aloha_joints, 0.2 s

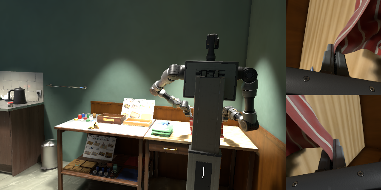R joints 5 10 -21 104 -2 -56 -69, 568 -159 974, 74 17 -65, 65 3 76, 2. L joints 61 38 -115 112 17 -54 5, 530 134 994, 72 -31 -62, -65 -2 -76, 2. Torso joints 944. Base. Camera -1503 40 1423, 95 29 -12, 29 -96 3
[1.064, 0.659, -2.008, 1.950, 0.303, -0.947, 0.079, 0.02, 0.084, 0.169, -0.370, 1.818, -0.029, -0.979, -1.201, 0.02, 0.944, 0.000, 0.000, 0.000]

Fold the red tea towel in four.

[1.080, 0.639, -1.962, 1.868, 0.139, -0.895, 0.212, 0.03, 0.139, 0.151, -0.350, 1.721, -0.080, -0.962, -1.175, 0.03, 0.944, 0.000, 0.000, 0.000]
